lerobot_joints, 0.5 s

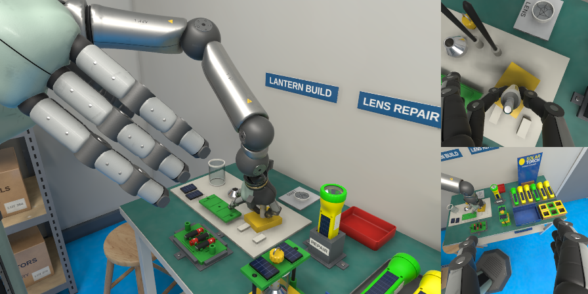R joints 115 78 -77 142 -70 11 -142, 457 -206 484, 53 43 -73, 60 -80 -4, 126, tips 0 -75 145, 23 74 147, 0 74 147, -23 74 147. L joints 86 23 -128 79 -68 -16 -54, 568 304 47, 13 42 -90, 91 -40 -6, 11, tips 0 13 144, 23 -93 137, 0 -15 146, -23 -93 137. Torso joints 839. Base. Camera 569 -463 587, -14 90 -41, 99 14 -2
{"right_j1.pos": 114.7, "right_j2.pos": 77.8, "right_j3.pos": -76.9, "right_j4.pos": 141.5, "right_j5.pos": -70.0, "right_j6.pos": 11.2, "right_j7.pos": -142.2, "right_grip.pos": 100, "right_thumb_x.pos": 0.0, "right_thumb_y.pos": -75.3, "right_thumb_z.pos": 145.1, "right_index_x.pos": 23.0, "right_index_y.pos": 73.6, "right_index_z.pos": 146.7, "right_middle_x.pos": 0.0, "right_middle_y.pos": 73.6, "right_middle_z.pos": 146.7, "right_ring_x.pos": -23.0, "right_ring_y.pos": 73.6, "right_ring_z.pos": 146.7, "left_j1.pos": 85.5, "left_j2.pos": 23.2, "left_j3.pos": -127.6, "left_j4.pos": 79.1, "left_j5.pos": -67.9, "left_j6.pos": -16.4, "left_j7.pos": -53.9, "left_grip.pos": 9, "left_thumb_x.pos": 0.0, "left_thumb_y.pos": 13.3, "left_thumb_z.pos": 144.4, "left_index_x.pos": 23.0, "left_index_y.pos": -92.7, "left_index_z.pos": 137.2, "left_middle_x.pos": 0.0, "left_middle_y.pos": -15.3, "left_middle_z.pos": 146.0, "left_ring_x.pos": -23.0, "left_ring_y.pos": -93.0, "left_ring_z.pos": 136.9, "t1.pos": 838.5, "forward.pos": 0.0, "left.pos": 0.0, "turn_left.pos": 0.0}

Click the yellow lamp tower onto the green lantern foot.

{"right_j1.pos": 114.7, "right_j2.pos": 77.9, "right_j3.pos": -77.0, "right_j4.pos": 141.7, "right_j5.pos": -69.9, "right_j6.pos": 11.1, "right_j7.pos": -142.2, "right_grip.pos": 100, "right_thumb_x.pos": 0.0, "right_thumb_y.pos": -75.3, "right_thumb_z.pos": 145.1, "right_index_x.pos": 23.0, "right_index_y.pos": 73.6, "right_index_z.pos": 146.8, "right_middle_x.pos": 0.0, "right_middle_y.pos": 73.6, "right_middle_z.pos": 146.8, "right_ring_x.pos": -23.0, "right_ring_y.pos": 73.6, "right_ring_z.pos": 146.8, "left_j1.pos": 92.2, "left_j2.pos": 27.4, "left_j3.pos": -130.4, "left_j4.pos": 98.8, "left_j5.pos": -67.9, "left_j6.pos": -26.6, "left_j7.pos": -52.8, "left_grip.pos": 0, "left_thumb_x.pos": 0.0, "left_thumb_y.pos": 2.2, "left_thumb_z.pos": 140.3, "left_index_x.pos": 23.0, "left_index_y.pos": -80.7, "left_index_z.pos": 144.0, "left_middle_x.pos": 0.0, "left_middle_y.pos": 2.7, "left_middle_z.pos": 139.0, "left_ring_x.pos": -23.0, "left_ring_y.pos": -79.5, "left_ring_z.pos": 144.9, "t1.pos": 839.7, "forward.pos": 0.1, "left.pos": -0.1, "turn_left.pos": 0.0}
